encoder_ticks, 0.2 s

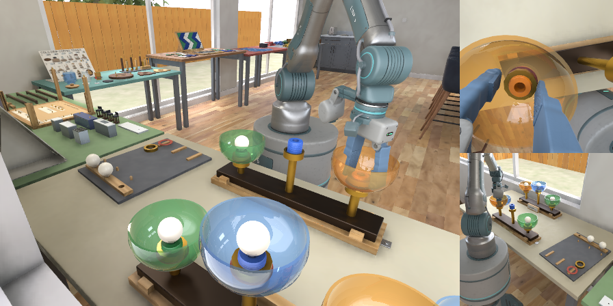R joints -69 21 112 -1 50 -108, 204 438 157, 0 -6 -100, -3 -100 6, 61. Torso joints 119. Base. Camera 737 805 484, -43 -79 -44, -88 47 1
1263,2283,3322,2033,2620,816,61,119,0,0,2048

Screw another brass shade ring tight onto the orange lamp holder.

1260,2284,3322,2027,2620,822,61,119,0,0,2048
